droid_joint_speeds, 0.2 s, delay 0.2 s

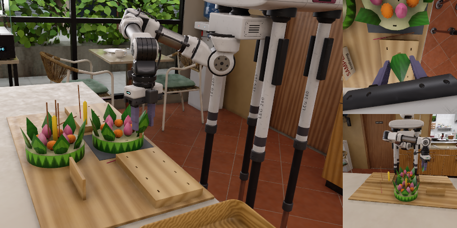R joints 33 110 -91 109 -70 82 151, 667 188 135, 0 2 -100, -97 -24 0, 48. Torso joints 630. Base. Camera 1108 1036 517, -50 -79 -34, -85 52 6

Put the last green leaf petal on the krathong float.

[0.23, -0.06, -0.09, 0.09, -0.10, -0.12, 0.05, 0.66, 0.000, 0.000, 0.000, 0.00]
